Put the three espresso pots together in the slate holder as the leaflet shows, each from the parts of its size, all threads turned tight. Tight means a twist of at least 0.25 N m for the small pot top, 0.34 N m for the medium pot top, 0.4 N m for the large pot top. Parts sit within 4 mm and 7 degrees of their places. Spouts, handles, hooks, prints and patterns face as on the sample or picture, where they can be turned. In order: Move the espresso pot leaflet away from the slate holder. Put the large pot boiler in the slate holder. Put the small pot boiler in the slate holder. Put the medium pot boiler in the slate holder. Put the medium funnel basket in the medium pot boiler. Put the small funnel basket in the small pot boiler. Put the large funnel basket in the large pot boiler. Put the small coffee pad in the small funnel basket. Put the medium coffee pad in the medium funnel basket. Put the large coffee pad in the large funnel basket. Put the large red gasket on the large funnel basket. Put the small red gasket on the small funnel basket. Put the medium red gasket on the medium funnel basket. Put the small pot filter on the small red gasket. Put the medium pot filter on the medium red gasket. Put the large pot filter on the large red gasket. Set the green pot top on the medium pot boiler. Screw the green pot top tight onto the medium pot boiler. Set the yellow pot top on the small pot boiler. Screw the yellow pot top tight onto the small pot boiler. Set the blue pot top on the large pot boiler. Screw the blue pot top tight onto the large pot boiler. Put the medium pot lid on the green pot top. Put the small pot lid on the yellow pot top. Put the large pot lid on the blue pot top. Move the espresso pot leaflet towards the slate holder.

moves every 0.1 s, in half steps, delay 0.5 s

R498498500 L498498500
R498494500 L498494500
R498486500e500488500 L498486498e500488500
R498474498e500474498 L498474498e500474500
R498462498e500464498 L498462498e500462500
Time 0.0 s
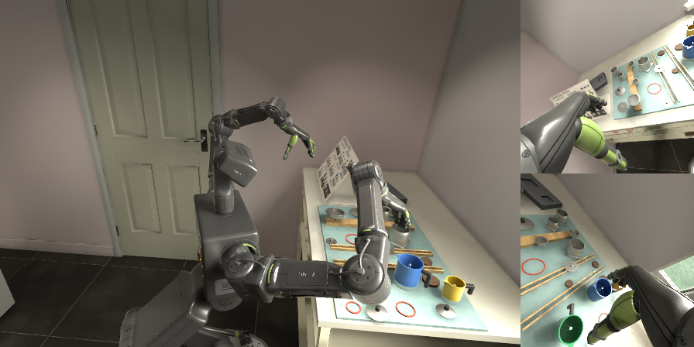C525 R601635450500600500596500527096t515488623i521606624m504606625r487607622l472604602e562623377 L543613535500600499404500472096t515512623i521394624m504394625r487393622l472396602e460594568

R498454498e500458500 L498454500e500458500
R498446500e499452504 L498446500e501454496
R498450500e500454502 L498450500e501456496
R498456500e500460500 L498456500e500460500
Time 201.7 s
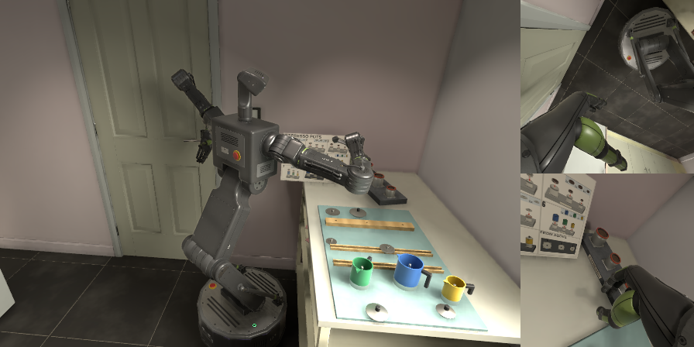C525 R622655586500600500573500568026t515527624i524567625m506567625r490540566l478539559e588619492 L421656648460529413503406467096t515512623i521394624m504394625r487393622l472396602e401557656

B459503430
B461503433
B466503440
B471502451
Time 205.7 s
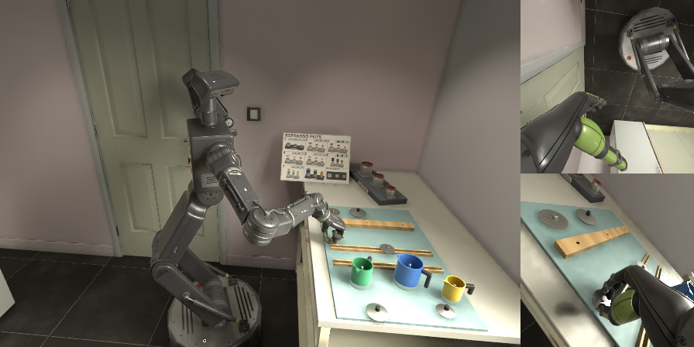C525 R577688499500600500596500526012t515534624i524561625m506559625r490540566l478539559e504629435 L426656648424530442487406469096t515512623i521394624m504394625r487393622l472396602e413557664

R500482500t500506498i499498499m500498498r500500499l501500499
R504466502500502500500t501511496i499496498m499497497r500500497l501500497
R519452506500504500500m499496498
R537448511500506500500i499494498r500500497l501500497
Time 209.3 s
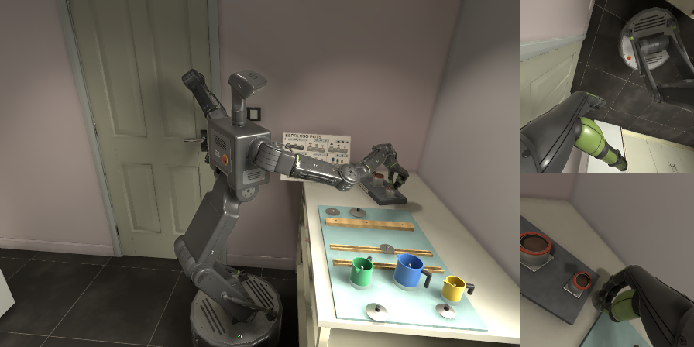C525 R671667587500600499597500523001t515539624i524558626m506552625r489543556l478542551e592629528 L431656645446529421498406466096t515512623i521394624m504394625r487393622l472396602e412557655

hold
hold
R502502501
hold
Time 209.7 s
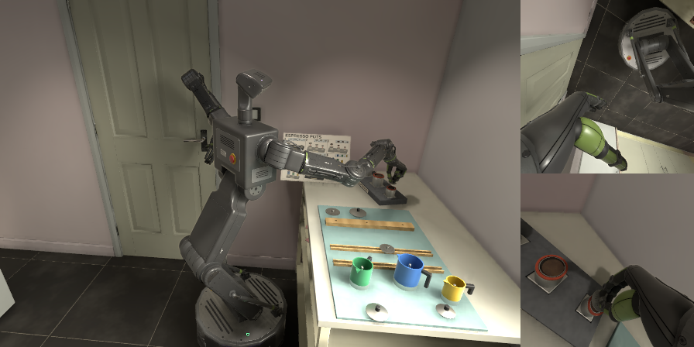C525 R672666594500600500596500526001t515539624i524558626m506552625r489543556l478542551e596630532 L430656644449530419498406466096t515512623i521394624m504394625r487393622l472396602e412557654

Rt502506498r500500501
hold
hold
R501504496
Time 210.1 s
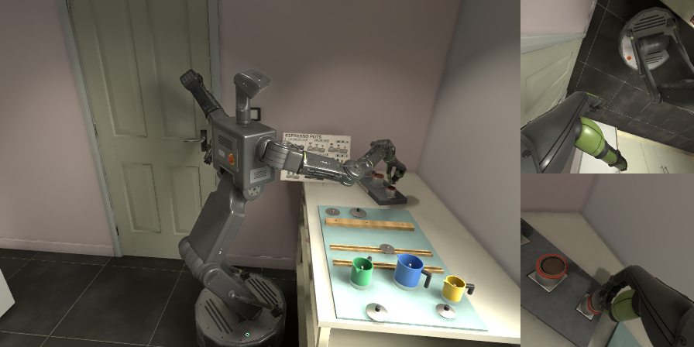C525 R672667594500600500596500527001t515539624i524558626m506552625r489543556l478542551e596629533 L430656644449529419499406466096t515512623i521394624m504394625r487393622l472396602e412558655

R502514493
R502518493
R500516494
R499514496
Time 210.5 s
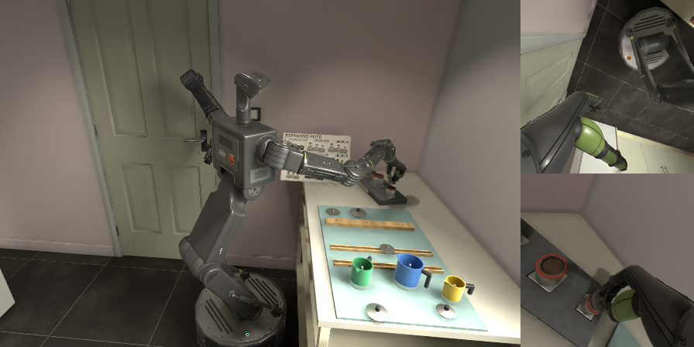C525 R672666594500600500596500526001t515539624i524558626m506552625r490543557l478542551e596630533 L430656644449530419499406466096t515512623i521394624m504394625r487393622l472396602e412557655

R500514498
R498510499
R498504499
hold
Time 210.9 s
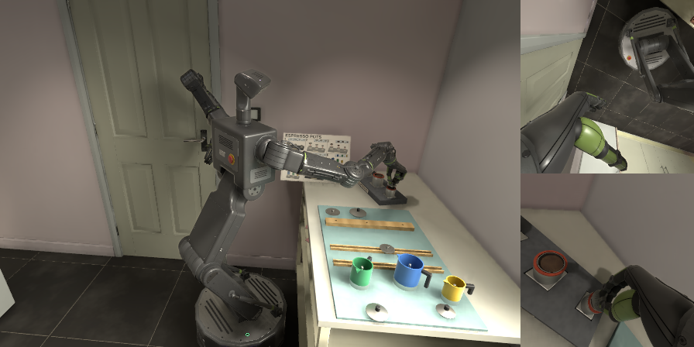C525 R673670593500600500596500527001t515539624i524558626m506552625r490543557l478542551e595631532 L430656644449530419499406466096t515512623i521394624m504394625r487393622l472396602e412557655

hold
Rt502504499i499495498
Rt500501499i500498499
Rt500499500i500501500m500501500
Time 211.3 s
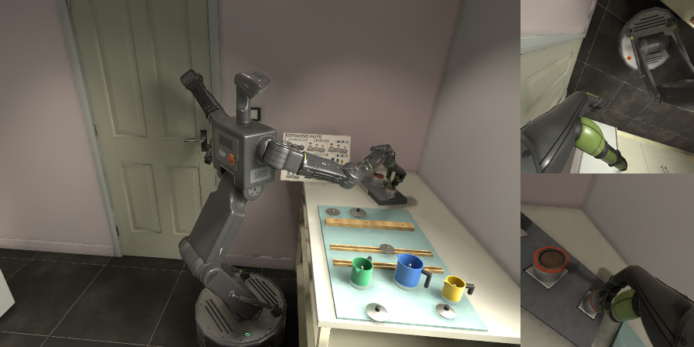C525 R672672593500600500596500526001t515538624i524558626m506552625r490543557l478542551e595632532 L430656644449530419499406466096t515512623i521394624m504394625r487393622l472396602e412557655

Rt500497500i500504500m500504500
Rt500495500i500505500m500508500
Rt500492500i499507499m500512500r500498503l500499501
Rt500495501i499503500m500509501r500499503l501498505
Rm500504501r500498506l500499504
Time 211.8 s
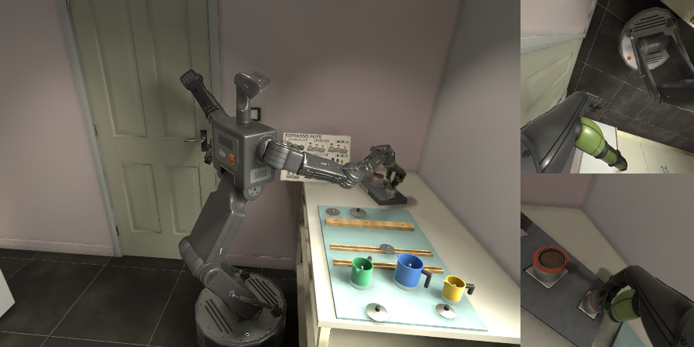C525 R672673593500600500596500526002t515538624i525558626m506552625r490543557l478542551e595632532 L430656644449530419499406466096t515512623i521394624m504394625r487393622l472396602e412557655

Rt500497500i500501500m500503500l500500504
R500494498m500502500r500500503l501499504
R500488498m500502500r500500502
R499474494r500500502l501499503
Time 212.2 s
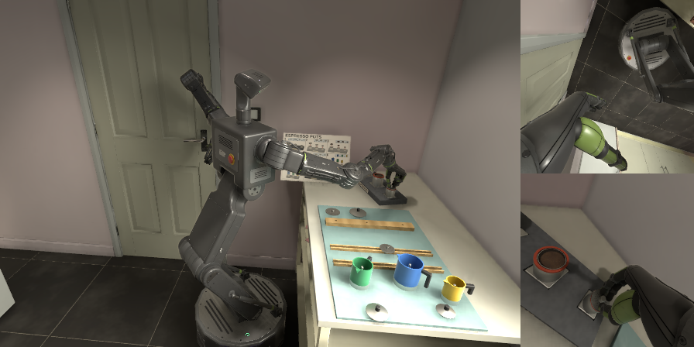C525 R672673593500600500596500526017t515531624i524565625m506562624r490542558l478541552e595632532 L430656644449530419499406466096t515512623i521394624m504394625r487393622l472396602e412557655

R495462487500496500500t500498500i500501500m500502500r500500502
R485460467500490500500t500499500r500500502
R477470442500482500500m500501500
R469490417500474500500
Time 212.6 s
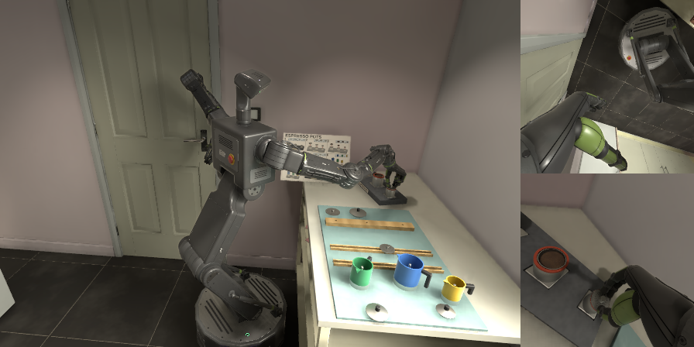C525 R673672593500600500596500526023t515528624i524566625m506566625r490541563l478539558e595632532 L430656644449530419499406466096t515512623i521394624m504394625r487393622l472396602e412557655

R463504404502470500500
R460510399502470500500
R458512399500468502500e468494384
R458512401499466502500
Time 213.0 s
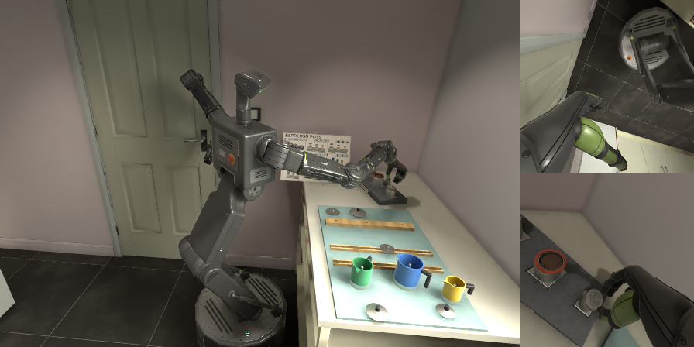C525 R670665589500600500595500532026t515527624i524567625m506567625r490541566l479539560e596632523 L430656644449530419499406466096t515512623i521394624m504394625r487393622l472396602e412557655

R460512401500468500500
R458512399500468500500
R458510399500468502500
R458512399500468502500
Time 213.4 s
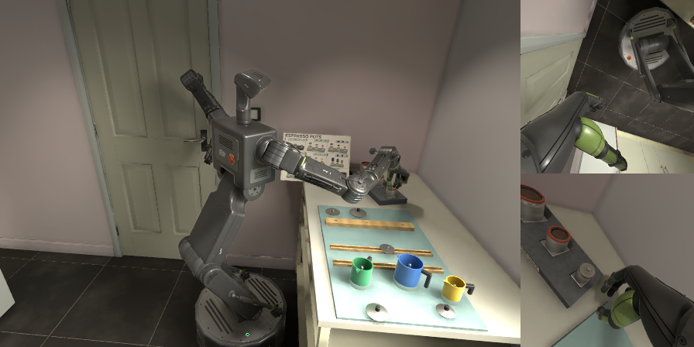C525 R662666568501600500586499552026t515527624i524567625m506567625r490541566l479539560e591633497 L430656644449530419499406466096t515512623i521394624m504394625r487393622l472396602e412557655

R460512401500468500500
R460512401500468500500
R459512403500468502500
R459512403500468502500
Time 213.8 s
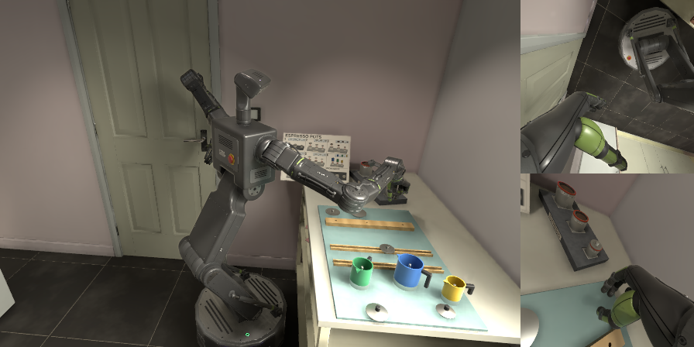C525 R653669546501600500570500571026t515527624i524567625m506567625r490541566l479539560e581627475 L430656644449530419499406466096t515512623i521394624m504394625r487393622l472396602e412557655

R461512403500468500500e474428480
R461510405500468500500e481448488
R461508405500468500500e481464490
R460510409500468500500
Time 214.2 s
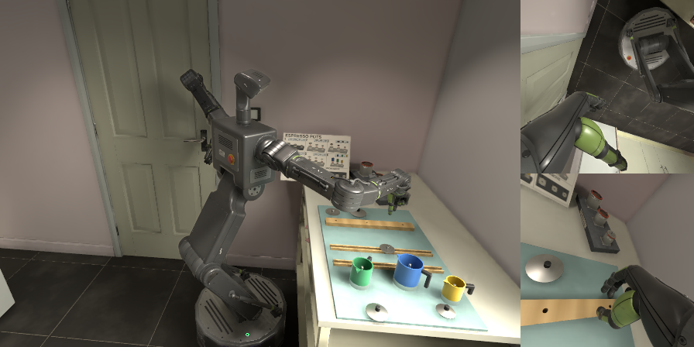C525 R644672524500600500551500586026t515527624i524567625m506567625r490541566l479539560e571611462 L430656644449530419499406466096t515512623i521394624m504394625r487393622l472396602e412557655

R465510418500472500500
R474508439500478502500
R484504461500486502500
R492502484
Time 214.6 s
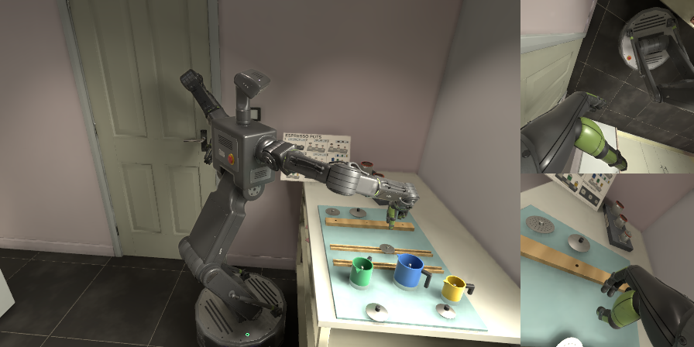C525 R636675502500600500529500596026t515527624i524567625m506567625r490541566l479539560e566598458 L430656644449530419499406466096t515512623i521394624m504394625r487393622l472396602e412558655

R498500499498498500500
R499498502
hold
hold
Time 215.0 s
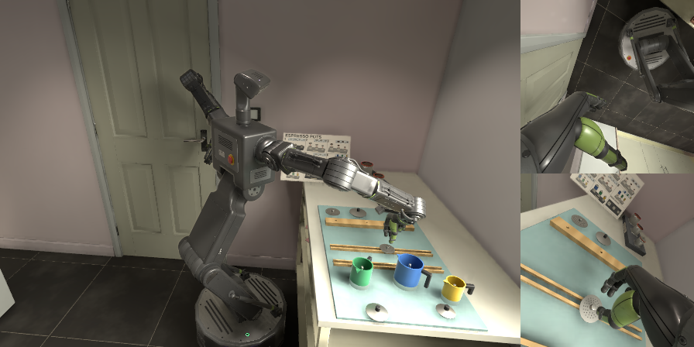C525 R629677486500600501511499599026t515527624i524567625m506567625r490541566l479539560e564596457 L430656644449530419499406466096t515512623i521394624m504394625r487393622l472396602e412558655

hold
R501498504
hold
hold
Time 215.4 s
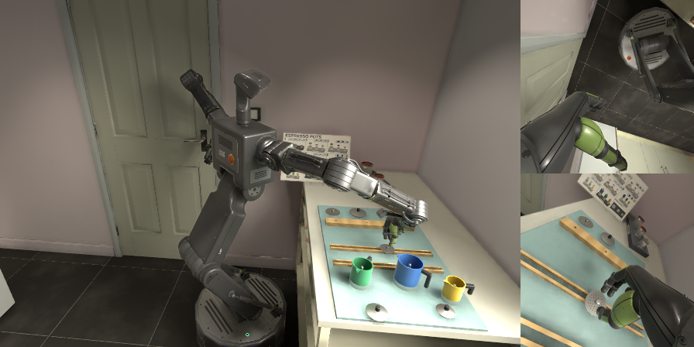C525 R628677485500600500509500600026t515527624i524567625m506567625r490541566l479539560e564596457 L430656644449530419499406466096t515512623i521394624m504394625r487393622l472396602e412558655

R501500504
R501512506
R503522505
R503524503t500505499i500498499m500498499r500500499l500500499
R502522501t500504500i500496500m500496500r500499500l501500500
R500522502m500496500l501500500
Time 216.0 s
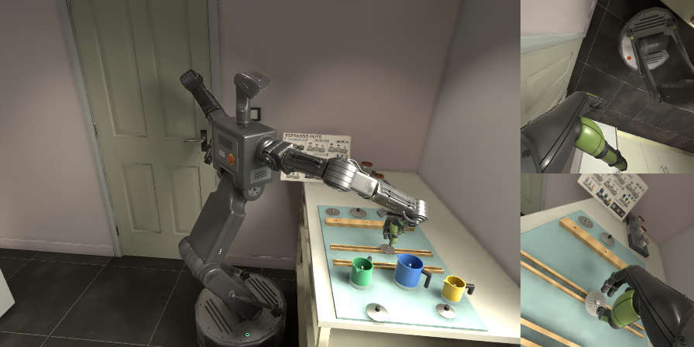C525 R628677485500600500509500600026t515527624i524567625m506567625r490541566l479539560e564597458 L430656644449530419499406466096t515512623i521394624m504394625r487393622l472396602e412558655

R499518502t500502501i500497501m500496501l500500501
R499510502t500503500i500496500m500496500
Rt500504500i500495500m500495500
Rt500505500i500494500m500495500
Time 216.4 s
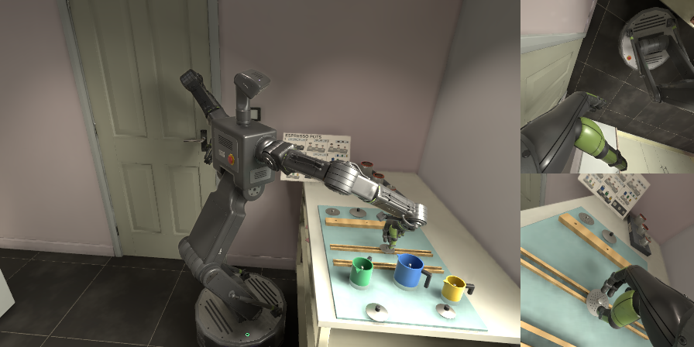C525 R629682486500600500509500600021t515530624i524565625m506566625r490540566l479539559e566600458 L430656644449530419499406466096t515512623i521394624m504394625r487393622l472396602e412558655

Ri500495500m500495500
Rt500504500i500498500m500495500
Rt500505500i500500499m500495500l500500499
R500500500t500501500m500495500
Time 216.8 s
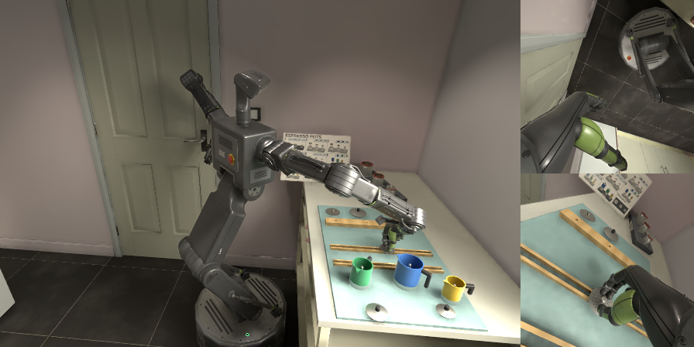C525 R629685486500600500509500600013t515532624i524560625m506560625r490540566l479539560e566602458 L430656644449530419499406466096t515512623i521394624m504394625r487393622l472396602e412558655

R501484504t500504499i499495499m500499499r500501499
R505468513500502500500t500508497i498493499m500498498r500501498l501501498
R515458533500508500500m500499498r500500497l501501497
R523460558500514500500t501509497i499493498m500497499r500500497
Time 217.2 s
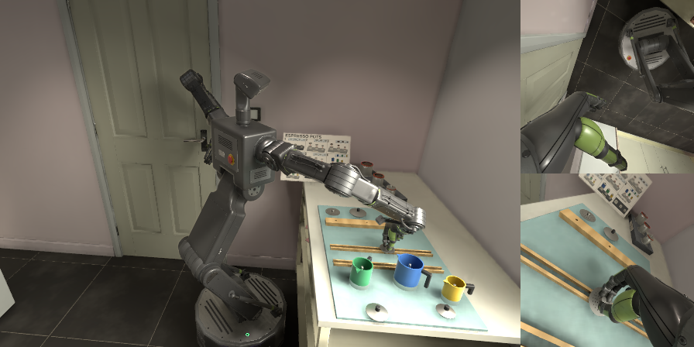C525 R629685486500600500509500600005t515536625i524558626m506554626r490540566l478539560e566601458 L430656644449530419499406466096t515512623i521394624m504394625r487393622l472396602e412558655

R532470578500520500500r500500497l501500498
R540480593500524500500r500500497l500500498
R544484598502526500500r500500497l500500498
R544484598501526498500
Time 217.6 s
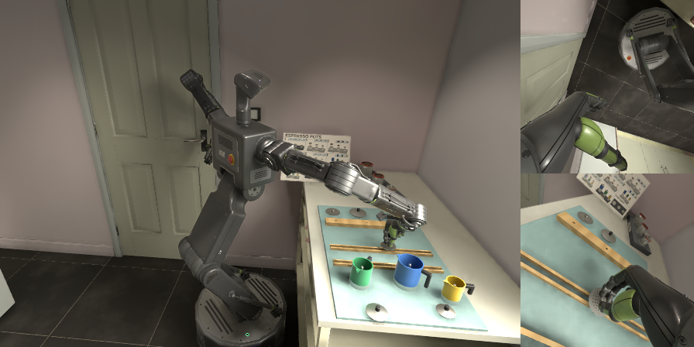C525 R631679489500600500512500599003t515537624i524557626m506553625r490540564l479540558e565600458 L430656644449530419499406466096t515512623i521394624m504394625r487393622l472396602e412558655

R543484596500524500500m500499499r500501497l500501498
R543484594500526500500t502510497i498492497l500501498
R543484594500526500500r500501498l500501498
R541484597500526498500t502511496m500498499r500501498l500501498
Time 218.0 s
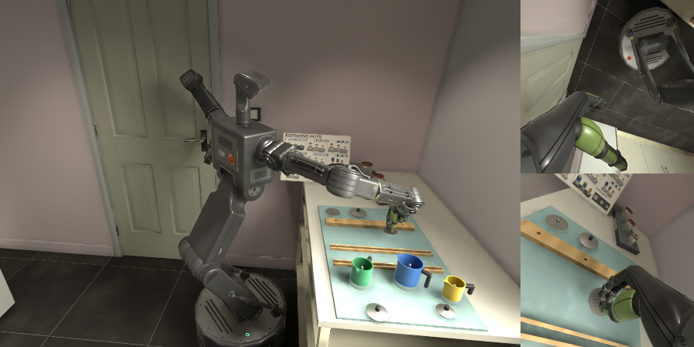C525 R639675508499600500528500596002t515537624i525556626m506552625r490540561l479540555e569606460 L430656644449530419499406466096t515512623i521394624m504394625r487393622l472396602e412558655

R541484597500526498500
R543484596500526500500r500501499
R543484594500526500500i497491497r500501499
R541484595500524498500
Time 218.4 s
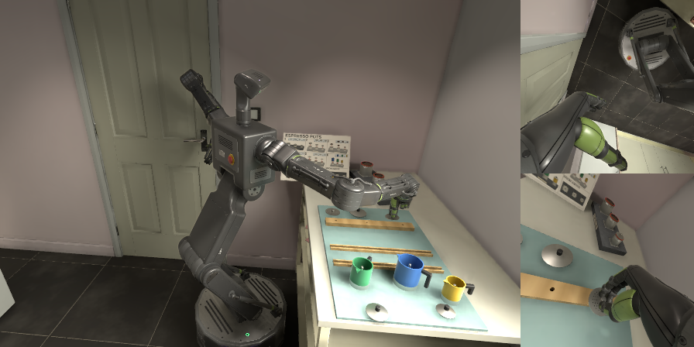C525 R649672529499600500546500589001t515538624i525556626m506552624r490541558l478541552e576621468 L430656644449530419499406466096t515512623i521394624m504394625r487393622l472396602e412558655

R541484595500524498500
R541486595500526500500
R539486589500524500500
R535486582500522498500
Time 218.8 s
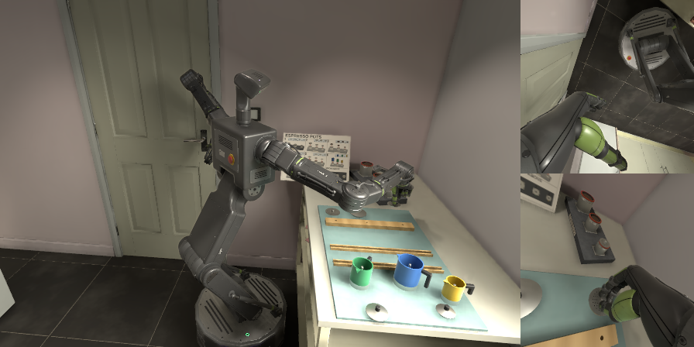C525 R659669550499600500562500578001t515538624i525557626m507552624r490542556l478542551e586629485 L430656644449530419499406466096t515512623i521394624m504394625r487393622l472396602e412558655

R526490561500518498500
R516494539500512498500
R508496516t502509498m500499500r499501500
Rt502507498i498492497m499500500
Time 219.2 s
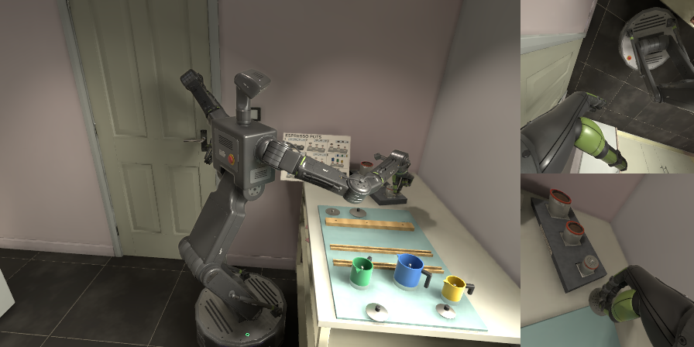C525 R668666571499600500576500565001t515538624i524557626m506552624r490542556l478542551e594631506 L430656644449530419499406466096t515512623i521394624m504394625r487393622l472396602e412558655

R499500496
Rm500501500
hold
hold
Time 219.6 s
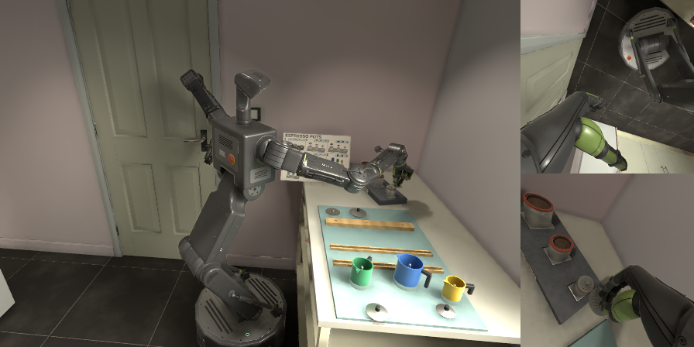C525 R673664582500600500582500558001t515538624i524557626m506552624r490543556l478542551e597629518 L430656644449530419499406466096t515512623i521394624m504394625r487393622l472396602e412557655

R497498497
Rt502509497i498491497
R499498496
hold
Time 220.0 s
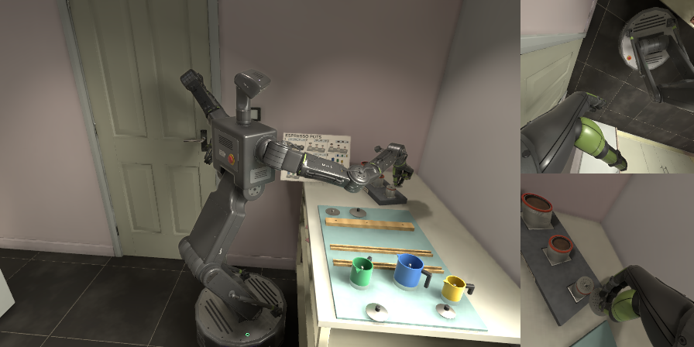C525 R673664581500600500582500558002t515538624i524557626m506552624r490543556l478542551e597629518 L430656644449530419499406466096t515512623i521394624m504394625r487393622l472396602e412557655

Rm500499500
hold
Rt503510497i498490496 B502502505
B506506519
B511512537
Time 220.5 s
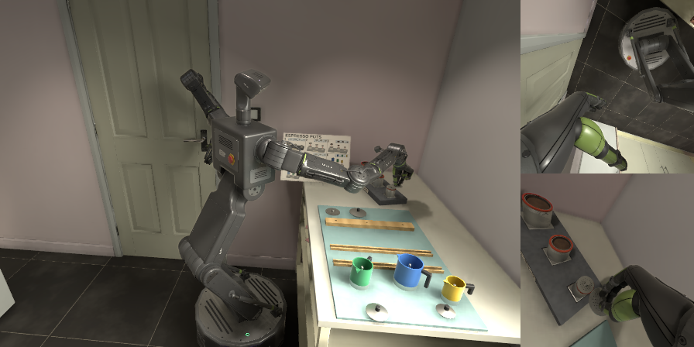C525 R673664581500600500582500558002t515538624i524557626m506552624r490543556l478542551e597629518 L430656644449530419499406466096t515512623i521394624m504394625r487393622l472396602e412557655

B515517548
B515517548
Rt503511497 B512513538
Rt503511496 B507507520
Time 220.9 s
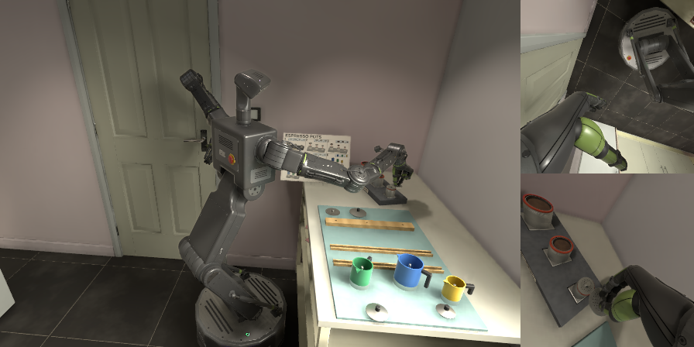C525 R672664586500600500580499560001t515538624i524556626m506552624r490543556l478542551e598629522 L429656644451530418500406466096t515512623i521394624m504394625r487393622l472396602e410558655

hold
hold
hold
hold
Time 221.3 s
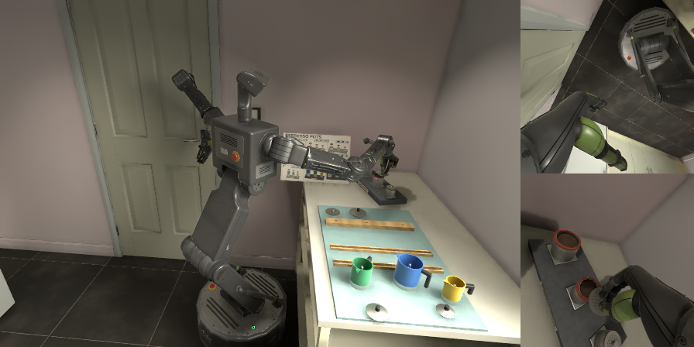C525 R668665624500600499571500570001t515538624i524556626m506552625r490543556l478542551e603629548 L419656647463529412504406467096t515512623i521394624m504394625r487393622l472396602e399558653

hold
hold
hold
hold
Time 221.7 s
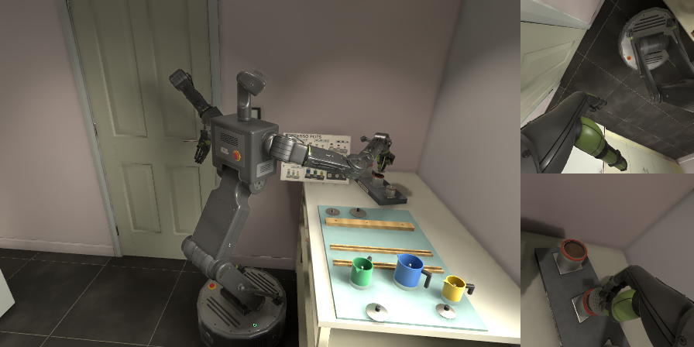C525 R668664623500600500571500571001t515538624i524557626m506552625r490543556l478542551e603629548 L418656645463530412504406466096t515512623i521394624m504394625r487393622l472396602e398557653

hold
R500506498
R500514502
R498516502
